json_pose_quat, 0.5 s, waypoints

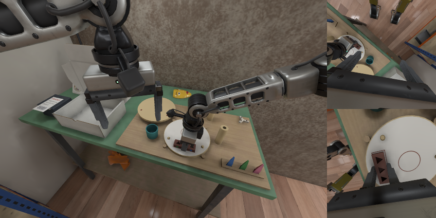R 399 -168 39, 4 7 -100, 87 -49 0, 30. L 341 10 281, 0 0 -100, 0 100 0, 110. Base. Camera 123 -18 483, 75 -16 -64, -21 -98 0
{"right": {"position": [0.399, -0.168, 0.039], "rotation": [0.021, -0.862, -0.504, -0.037], "gripper": 0.030}, "left": {"position": [0.341, 0.010, 0.281], "rotation": [0.000, 0.000, -1.000, 0.000], "gripper": 0.110}, "base": [0.000, 0.000, 0.000]}

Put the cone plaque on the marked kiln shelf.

{"right": {"position": [0.399, -0.167, 0.040], "rotation": [0.021, -0.862, -0.505, -0.037], "gripper": 0.044}, "left": {"position": [0.341, 0.010, 0.282]}}
